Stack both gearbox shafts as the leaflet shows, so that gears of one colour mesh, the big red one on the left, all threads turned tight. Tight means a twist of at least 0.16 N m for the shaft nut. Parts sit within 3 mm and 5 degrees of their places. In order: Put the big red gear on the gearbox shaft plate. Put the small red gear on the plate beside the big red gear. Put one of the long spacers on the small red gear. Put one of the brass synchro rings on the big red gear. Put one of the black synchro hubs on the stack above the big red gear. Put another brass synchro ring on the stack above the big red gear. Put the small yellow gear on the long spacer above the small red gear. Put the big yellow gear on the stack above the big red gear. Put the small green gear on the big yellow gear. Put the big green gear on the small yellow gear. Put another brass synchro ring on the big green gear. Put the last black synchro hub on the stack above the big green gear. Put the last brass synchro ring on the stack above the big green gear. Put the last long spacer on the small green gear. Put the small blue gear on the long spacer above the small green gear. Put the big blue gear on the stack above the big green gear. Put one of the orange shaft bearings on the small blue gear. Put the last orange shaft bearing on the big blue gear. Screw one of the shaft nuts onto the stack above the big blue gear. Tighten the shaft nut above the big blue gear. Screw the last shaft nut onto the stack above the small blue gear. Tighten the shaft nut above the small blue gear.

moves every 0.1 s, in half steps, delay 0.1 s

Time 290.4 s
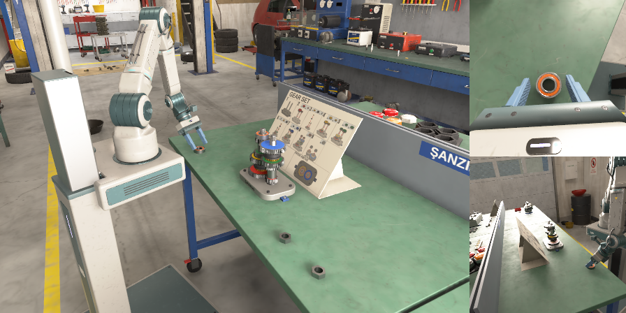C526 R459657600547582467442500419065e425526594

hold
R500504500
hold
R499500498500500500475
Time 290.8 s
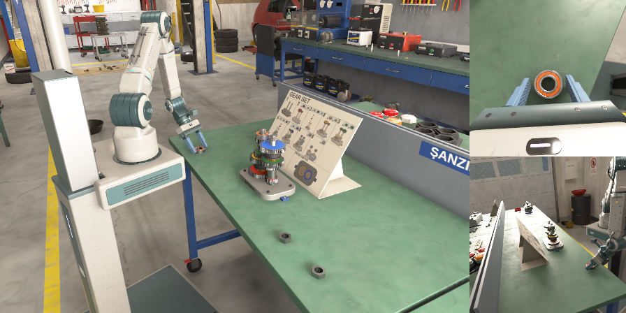C526 R459660600547582467442500419065e424528595

hold
hold
hold
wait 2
R502480499
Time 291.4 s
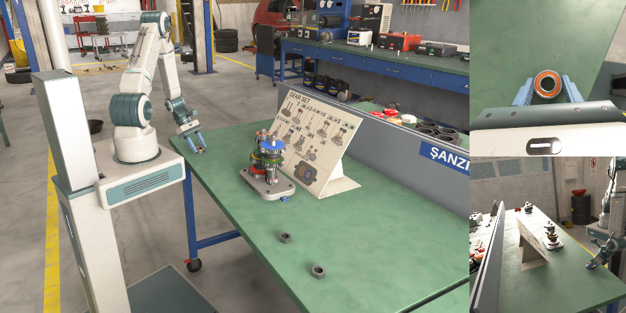C526 R459660600547582467442500419051e424527595

R505458496
R513430485
R523416472
R537410460
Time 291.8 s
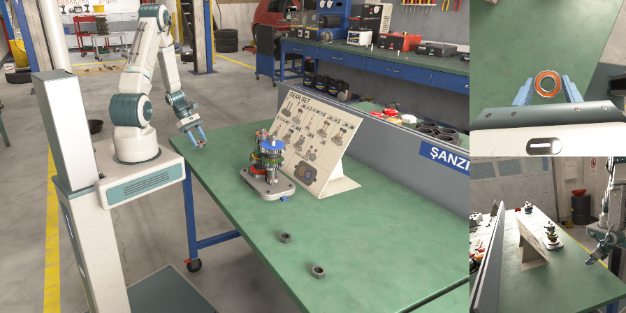C526 R461647597547582467442500419051e426517585

R545416449
R552422440
R557428435
R559434432
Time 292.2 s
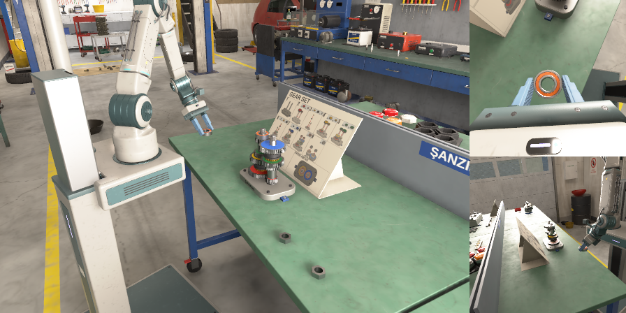C526 R472631586546582467442500419051e428505567

R561440431
R562444428499500498500
R564446428
R565450425
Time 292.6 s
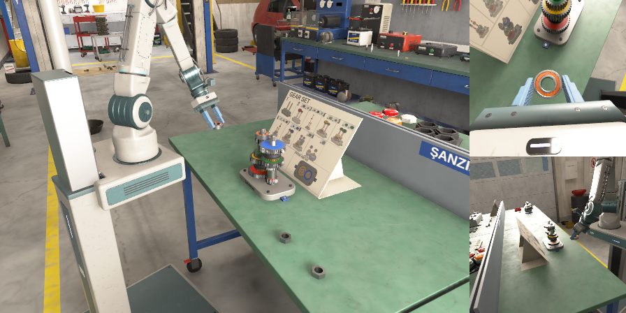C526 R484619571547582467442500419051e429498551

R565452425
R567456424
R568460421
R570464421
